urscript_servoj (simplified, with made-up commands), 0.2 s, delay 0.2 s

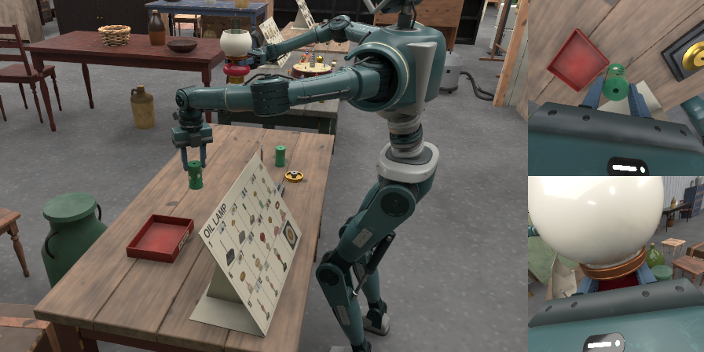R joints 96 28 -125 55 -141 -57 -118, 657 -81 401, 27 96 -1, 96 -27 1, 53. L joints 91 61 -105 79 -87 76 -21, 500 423 215, 0 0 -100, -63 -78 0, 43. Torso joints 439. Base. Camera -212 1355 805, 40 -78 -48, -89 -46 1
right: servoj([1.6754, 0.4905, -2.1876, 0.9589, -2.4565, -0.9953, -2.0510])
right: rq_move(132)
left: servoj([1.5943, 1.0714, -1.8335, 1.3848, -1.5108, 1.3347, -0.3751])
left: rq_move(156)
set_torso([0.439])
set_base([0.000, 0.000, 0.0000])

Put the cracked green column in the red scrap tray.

right: servoj([1.6783, 0.4941, -2.1864, 0.9656, -2.4550, -0.9939, -2.0535])
right: rq_move(139)
left: servoj([1.4388, 0.9643, -1.8070, 0.9647, -1.4284, 1.2454, -0.6790])
left: rq_move(170)
set_base([0.000, 0.000, -0.0001])
